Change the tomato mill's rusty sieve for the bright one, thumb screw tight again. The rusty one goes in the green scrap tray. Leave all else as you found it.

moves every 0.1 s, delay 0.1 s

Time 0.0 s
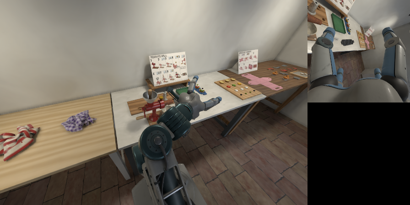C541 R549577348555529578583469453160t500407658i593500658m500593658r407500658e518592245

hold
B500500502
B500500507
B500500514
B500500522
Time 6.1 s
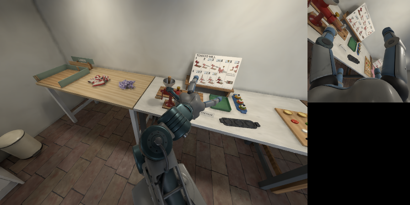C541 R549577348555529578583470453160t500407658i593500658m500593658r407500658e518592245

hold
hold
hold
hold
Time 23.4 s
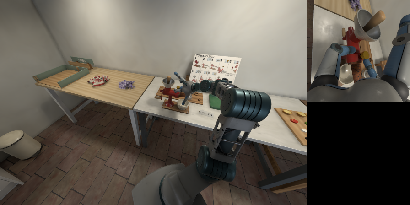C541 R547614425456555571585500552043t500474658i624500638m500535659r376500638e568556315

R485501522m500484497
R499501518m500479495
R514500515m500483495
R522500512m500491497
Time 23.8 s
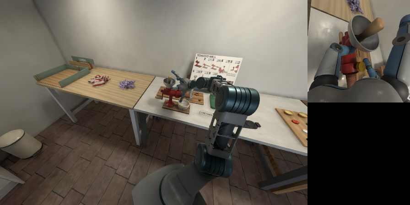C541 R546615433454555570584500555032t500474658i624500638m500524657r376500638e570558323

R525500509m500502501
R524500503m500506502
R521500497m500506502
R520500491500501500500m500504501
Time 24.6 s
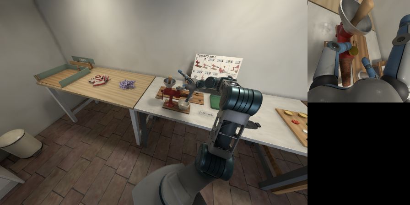C541 R558614430453554570583500555043t500464660i624500638m500526658r376500638e576559320

R489501486t500514495
R483500492t500501500
R485500497t500494503
R482500500t500493503
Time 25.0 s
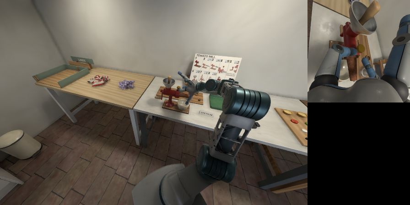C541 R554614425454554570584500555027t500480655i624500638m500526658r376500638e572557316

R478499502
R478500505
R476500509
R477501513t500499500m500492498
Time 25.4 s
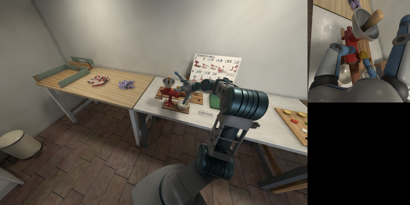C541 R548614427456554571585500553043t500474657i624500638m500536660r376500638e568556316

R483501514m500485496
R495501512m500480494e504506514
R507500511m500481494
R517500508m500486495
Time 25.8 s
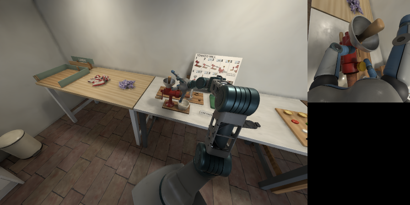C541 R544615432454555570584500555036t500473657i624500638m500528658r376500638e569558322

R521500507m500491497
R523499503m500502501
R524499499m500507503
R522500495m500508503
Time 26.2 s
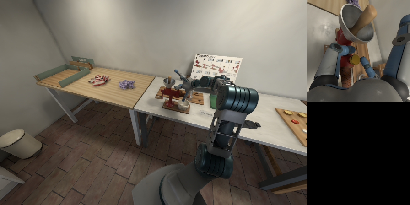C541 R553614434454555570583500555029t500472658i624500638m500520655r376500638e574560324

R522501491t500504499
R520501487t500510497
R515501485t500515496
R503502485t500517495
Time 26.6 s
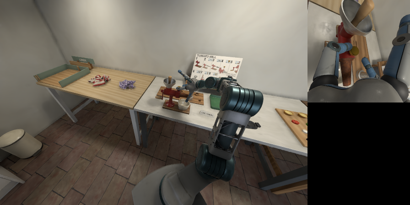C541 R559614430453554570583500555043t500464660i624500638m500526657r376500638e576559321

R489502484t500512496
R486500488t500501499
R493499494t500496501
R497500499t500495502
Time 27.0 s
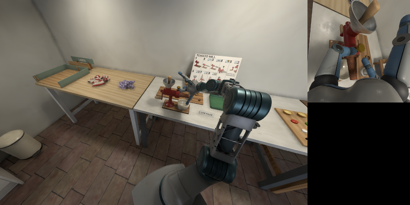C541 R556614425454554570584500555029t500478656i624500638m500526657r376500638e574557316

hold
hold
hold
R498501502500508500500t500495500m500505500
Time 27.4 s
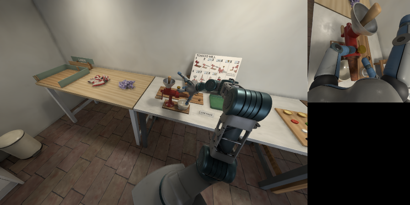C541 R555614424454554570584500555033t500474657i624500638m500526657r376500638e573557315

R495501504500517500500
R492501506500520500500
R492501509500520500500t500501500m500498500
R493501509500517499500t500508497i498500502m500488496r502500502
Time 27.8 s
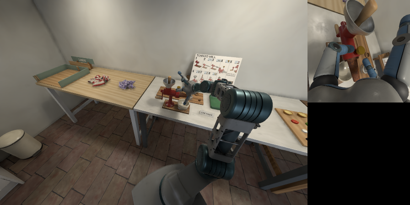C541 R553615427471554579594501534042t500469657i624500638m500530657r376500638e565554310

R493500506500513499500t500504500i500500501m500496500r500500501
R496500504t500508501m500497501
R498500503t500501502i501500499m500499502r499500499
Rt500504501m500497501
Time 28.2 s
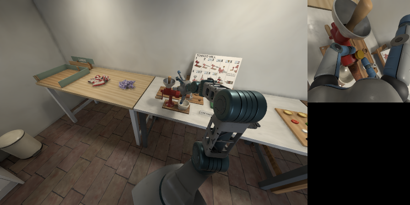C541 R551615429483554582598500520028t500477657i624500638m500524657r376500638e561553309

Rt500501500m500497500
Rt500513494i498500502m500483492r502500502
Rt500523486i495500504m500467479r505500504
R500500500500499500500t500525485i493500506m500464475r507500506
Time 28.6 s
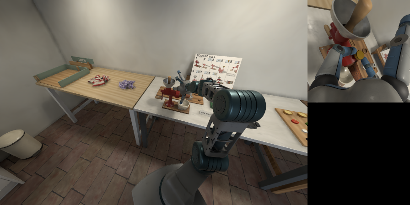C541 R551615430483555582598500520022t500480657i623500639m500521657r377500639e561553309

R501500501500493500500t500522487i493500506m500466477r507500506
R502499501500486500500t500523486i493500505m500463474r507500505
R503498501500482500500t500524486i493500505m500462473r507500505
R503498501500481500500t500525485i493500505m500461472r507500505
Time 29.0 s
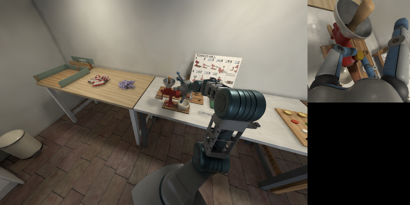C541 R551615430472555579594500533020t500481656i614500646m500521657r386500646e565554313

R502498501500482501500i493500505r507500505
R502498501500483501500i493500505r507500505
R502498501501485500500
R502498500501488500500
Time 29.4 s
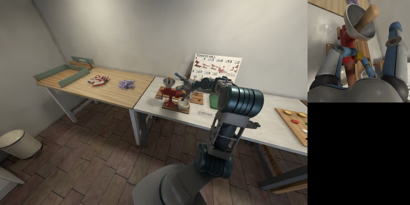C541 R551614430453555569583500556020t500482656i606500652m500521657r394500652e573559322

R501499500500493501500t500524486i502500499m500462472r499500499
hold
Ri504500498
Rm500461472r502500501
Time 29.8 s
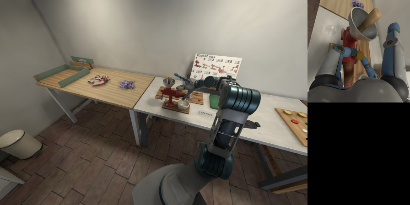C541 R552614430447555565577500563020t500481656i607500652m500521657r394500652e575560325

Rt500525485m500461471r504500502
R500502500
R500504500t500519490m500469480
R500503500500501500500t500507497m500489495r499500499
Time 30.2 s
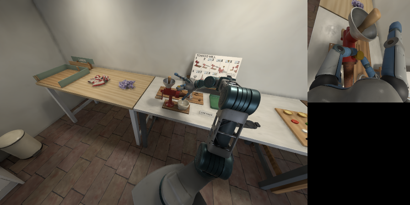C541 R552615430447554565577501563020t500481656i609500651m500521657r397500653e575560325

R500501499500502499500t500499500m500501500r497500499
R500499499500503499500t500497500m500503500e500499494
R501499498500503500500t500500499m500500499e501500493
R505499493500503500500t500499499m500501499e499497490
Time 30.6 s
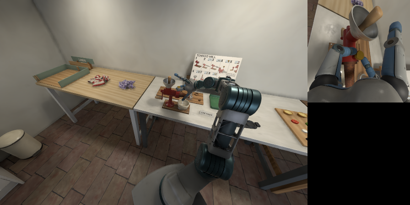C541 R552615430449555566579500561026t500478656i609500650m500523657r394500652e575560322

R507499488500503500500t500498500m500502500r498500499
R507499487500504500500i503500498r496500497
R506499489500505500500t500497501i507500495m500502501
R502499494t500497501i510500492r489500492
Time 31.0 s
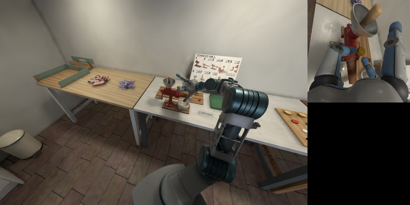C541 R555614425453554569583500556029t500477656i610500650m500525657r392500651e574557316

R501500498i510500492r491500493
Ri508500493m500501500
Ri506500495r493500494
R500500499499501501500t500499500m500501500r493500494
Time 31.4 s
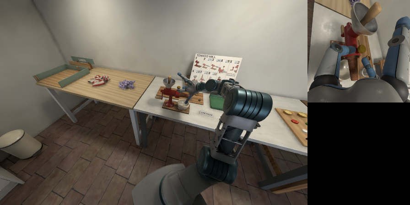C541 R555614424454555570583500555033t500474657i621500641m500526657r383500644e574557315

R503502498497504507500m500501500
R507503496494508514500t500498500m500502500r497500497
R510504495492511519500
R510505495491512521500t500498500m500502500
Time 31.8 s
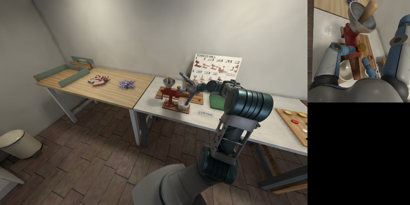C541 R557615423452552571587515547036t500473657i623500639m500527657r377500639e576558315

R510506494491512522500
R510505494491512522500t500498500m500502500
R510505494490513522500m500501500
R510506495490513522500m500501500
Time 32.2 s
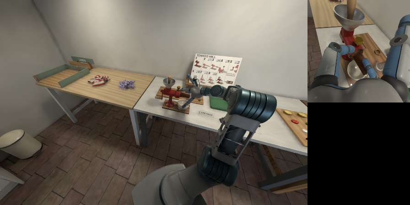C541 R562617421450546573583549526040t500471657i624500639m500529657r376500638e579559316

R510507495491512522500
R510508495491512522500
R510508495491512521500
R510508496491513521500m500501500
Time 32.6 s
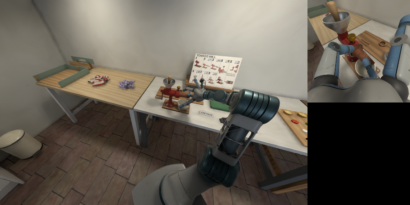C541 R566620419449540576564577502041t500470657i624500639m500530657r376500638e582560316

R510508496490513522500
R509509497490512522500
R509510497491512521500e508505500
R509510497491513521500e508504499
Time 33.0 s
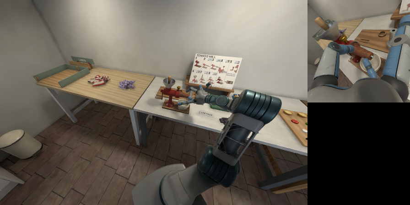C541 R570624417452535580534592480041t500470657i624500639m500530657r376500638e585561316

R509510497491513522500
R507511500491512521500
R504512506492510518500
R500511510494509514500
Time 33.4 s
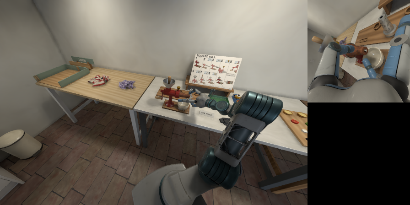C541 R574629417456532584498593463042t500470657i624500639m500531657r376500638e588563319

R496509514496505508500
R494507514t500505500m500494500
R496503509t500511500m500488500
R498501504t500511500m500488500
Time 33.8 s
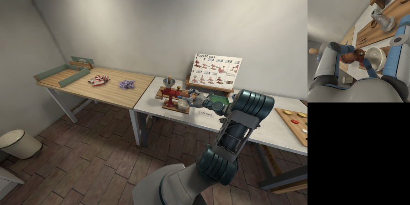C541 R573632422458532585486590459036t500473657i624500639m500528658r376500638e587565324

Rt500501499m500496498r500500501
Rt500510493i498500502m500483489r503500503
Rt500522485i495500504m500467476r507500506
Rt500528481i493500506m500460469
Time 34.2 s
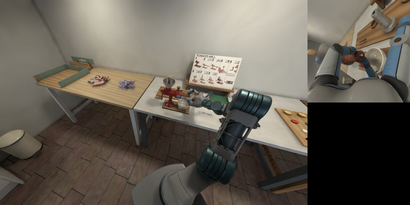C541 R572632423458532585486590460024t500478656i623500639m500521656r378500640e587565324

Rt500526483i493500505m500462470r507500505
R502500499t500527484i493500505m500460470r507500505
R503499498i493500505r507500505
R505499498i493500505r507500505
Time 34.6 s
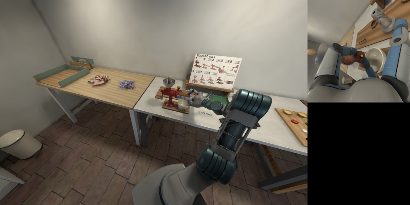C541 R572632423458532585487590459022t500479655i614500646m500520656r386500646e587565324

R507499498i493500505r507500505
R509499497i493500504r507500504
R511499496i493500504r507500504
R512500496i494500503r506500503
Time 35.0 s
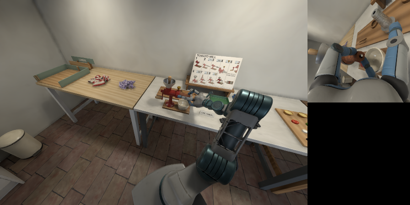C541 R573632422457532585487590459023t500479655i605500652m500520655r395500652e588565323

R514500495i494500503r506500503
R508498497
R503499499
Ri498500501r502500501
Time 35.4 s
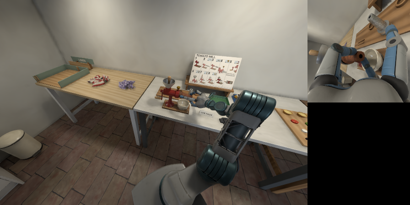C541 R578632421458532585487590459022t500479655i599500655m500520656r401500655e590565322

hold
hold
R508499497
R518499494
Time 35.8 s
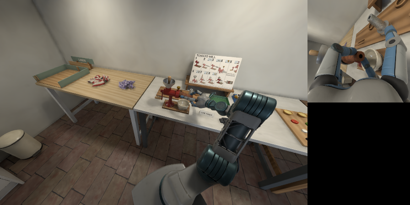C541 R579632421458532585487590459022t500479655i598500656m500520656r402500656e591565322

R525499491
R526500491
R529500490
R531499489
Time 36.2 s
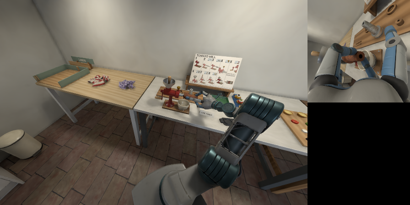C541 R590632417458532585487590459022t500479655i598500656m500520656r402500656e597568319

R532499489
R532499489500500500500
R536494488499500494500
R540489488497499488500
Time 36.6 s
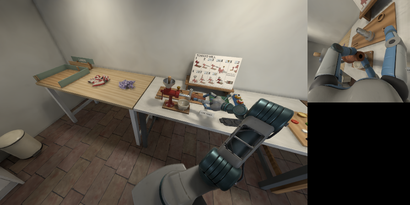C541 R605631412460534585490591459022t500479655i598500656m500520656r402500656e603571315

R537488495496498483500
R532490506495498480500
R525491514495498478500
R522493517495499478500e491497507
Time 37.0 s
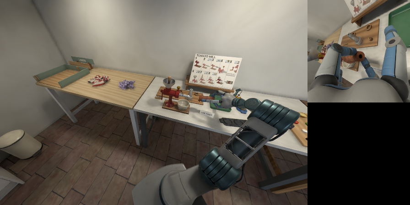C541 R620627413469551581518586453022t500479655i598500656m500520656r402500656e602569314

R520494519495499478500
R519494519495498478500
R516494520495498478500
R515495520495499478500
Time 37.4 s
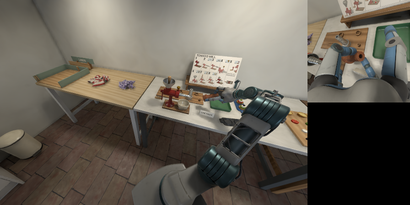C541 R629625421486564575546572448022t500479655i598500656m500520656r402500656e598569319

R515495520495499478500
R515496521494499478500
R515497522494499478500
R515497522495498478500
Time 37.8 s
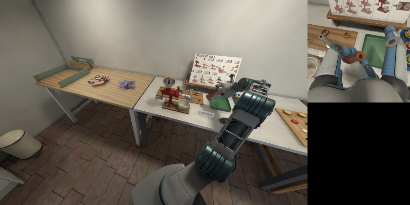C541 R637624430506572570567548444022t500479655i598500656m500520656r402500656e592568327

R515498522495498478500
R517499522495499477500
R518501523495499477500
R519504524495498478500
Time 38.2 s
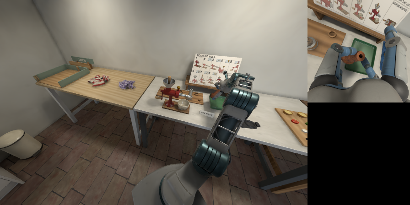C541 R645623439528571565580520444022t500479655i598500656m500520656r402500656e587571337

R522511524495499482500
R524519523497500486500i499500500m500460469
R521524518499500492500
R516522512
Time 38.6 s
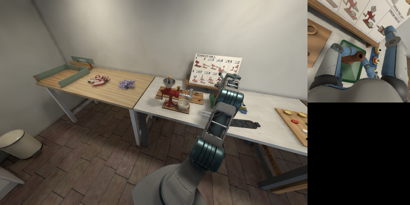C541 R654631448540568561583500445022t500479655i597500656m500520655r402500656e588581348

R509513506
hold
hold
hold
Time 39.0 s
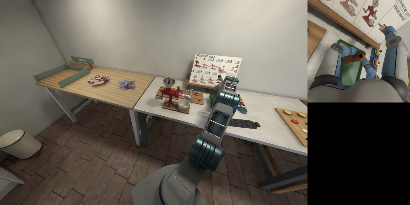C541 R657634450541567562583500445022t500479655i597500656m500520655r402500656e589585350

R502509502499500500500
R504517504
R504519504
R503515501
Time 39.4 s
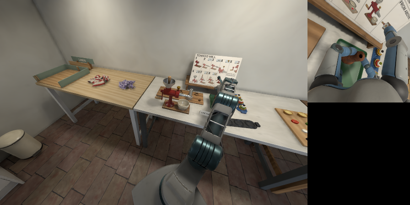C541 R658640451541568561583500445022t500479655i597500656m500520655r402500656e590589352

R501512499
R500509500
R499505500
hold
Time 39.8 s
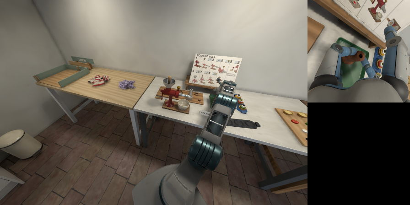C541 R658643452541567561583500445022t500479655i597500656m500520655r402500656e591590353

R500502499
hold
Rt500520489m500468478
Rt500507497m500488494
Rt500499500m500501500
R500501500t500497500m500503500
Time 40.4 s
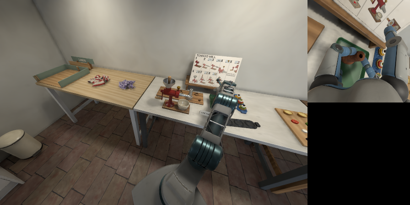C541 R658643452541567561583500445025t500477655i597500656m500522656r402500656e591590353

Rt500495500m500504500
Rt500492501i512500494m500509501r487500493
Rt500492502i518500490m500509501r483500490
Rt500496502i515500491m500506501r480500487
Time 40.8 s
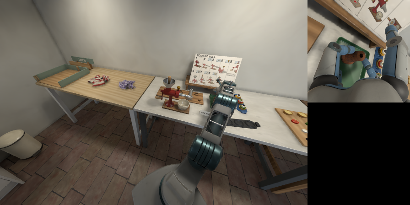C541 R658644451541568561583500445041t500469656i607500651m500530657r392500651e591590353

Ri514500490r486500490
R499493499i511500491r490500492
R498481497i509500493
R491472495499499500500t500499500r497500497e497487492
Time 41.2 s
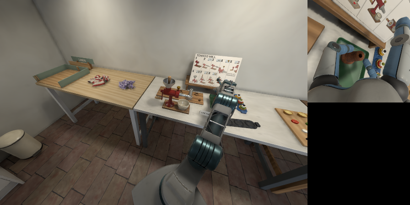C541 R658640451541568561583500445045t500468658i621500640m500532657r378500640e590588352

R481468495499495500500e494479486
R469471496500491500500i501500499r499500499e491473483
R457479499500487500500
R451488501500485501500
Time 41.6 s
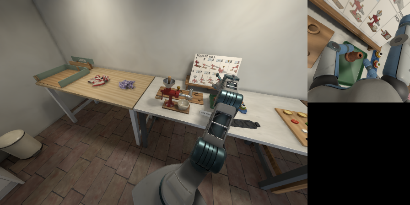C541 R645628450534568566589499455046t500467658i624500638m500532657r377500639e586577345

R449492502500484501500
R448495502500484501500t500501500
R448498502500485501500
R448502502500486501500t500503499m500497499
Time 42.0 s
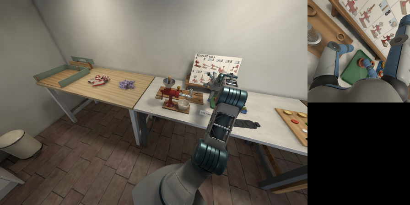C541 R623626450518567572597500477045t500468658i624500638m500532657r376500639e581570339

R448504502500487500500t500507498i497500502m500490497r502500502
R450505502500488500500t500503499i499500500m500497499r500500499
R454506502500489501500t500507498i497500503m500491497r502500502
R460507501500491501500t500497501i502500498m500505502r499500499
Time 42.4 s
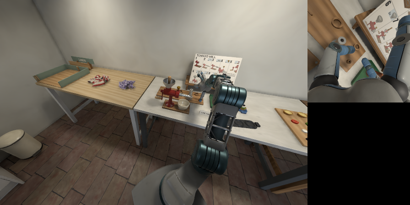C541 R601628451504567574600500494033t500473656i622500639m500525655r377500639e576566337

R467505501500493500500
R477503501500495500500t500495502
Rr499500499
R499500500
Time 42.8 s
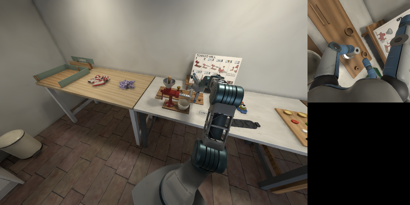C541 R590630452499567574600500502042t500469658i624500638m500530657r377500639e573565337

hold
hold
R500509505t500501500m500499500
R499519510e504511512
R498522512
